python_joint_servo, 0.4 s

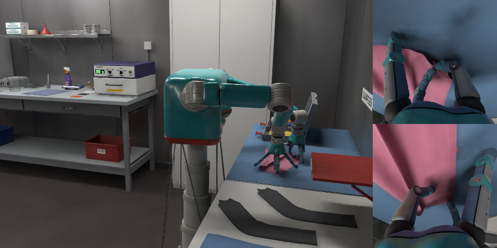R joints 92 17 -108 91 -89 55 -2, 378 -10 12, 0 0 -100, 5 -100 0, 41, tips 0 -7 122, 94 0 111, 0 48 123, -96 0 109. L joints 65 36 -75 82 -106 77 76, 489 165 10, 0 0 -100, 96 29 1, 0, tips 0 8 120, 80 0 120, 0 -5 119, -81 0 119. Torso joints 503. Base. Camera 232 -1601 628, -17 95 -25, 98 17 -1
right.servo_j([1.607, 0.291, -1.880, 1.586, -1.550, 0.965, -0.028])
right.gripper.move(0.041)
right.move_thumb(0.000, -0.007, 0.122)
right.move_index(0.094, 0.000, 0.111)
right.move_middle(0.000, 0.048, 0.123)
right.move_ring(-0.096, 0.000, 0.109)
left.servo_j([1.135, 0.635, -1.313, 1.432, -1.852, 1.350, 1.320])
left.gripper.move(0.000)
left.move_thumb(0.000, 0.008, 0.120)
left.move_index(0.080, 0.000, 0.120)
left.move_middle(0.000, -0.005, 0.119)
left.move_ring(-0.081, 0.000, 0.119)
torso.move(0.503)
base.move(0.000, 0.000, 0.000)

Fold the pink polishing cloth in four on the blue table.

right.servo_j([1.613, 0.301, -1.873, 1.599, -1.548, 0.965, -0.029])
right.gripper.move(0.034)
right.move_thumb(0.000, 0.000, 0.123)
right.move_index(0.096, 0.000, 0.108)
right.move_middle(0.000, 0.047, 0.123)
left.servo_j([1.143, 0.644, -1.308, 1.449, -1.843, 1.363, 1.326])
left.move_thumb(0.000, -0.001, 0.116)
left.move_index(0.076, 0.000, 0.121)
left.move_middle(0.000, 0.007, 0.111)
left.move_ring(-0.076, 0.000, 0.122)
